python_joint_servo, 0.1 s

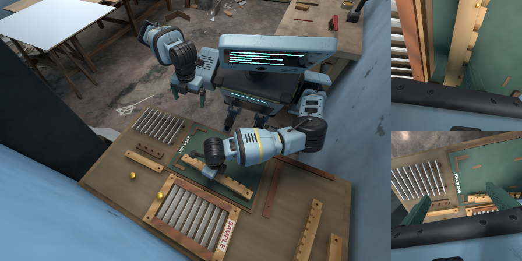R joints 4 136 68 110 -43 98 -120, 376 -213 1142, 0 0 -100, 0 100 0, 110. L joints 143 1 -107 68 -65 85 -36, 558 -23 942, 0 4 -100, -99 15 0, 34. Torso joints 330. Base. Camera 810 55 1675, -48 -28 -83, -42 90 -6
right.servo_j([0.065, 2.370, 1.180, 1.919, -0.752, 1.718, -2.086])
right.gripper.move(0.110)
left.servo_j([2.501, 0.018, -1.872, 1.193, -1.139, 1.481, -0.624])
left.gripper.move(0.034)
torso.move(0.330)
base.move(0.000, 0.000, 0.000)

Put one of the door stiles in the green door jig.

right.servo_j([0.066, 2.371, 1.181, 1.918, -0.751, 1.719, -2.086])
left.servo_j([2.488, -0.024, -1.882, 1.163, -1.139, 1.463, -0.526])
left.gripper.move(0.000)
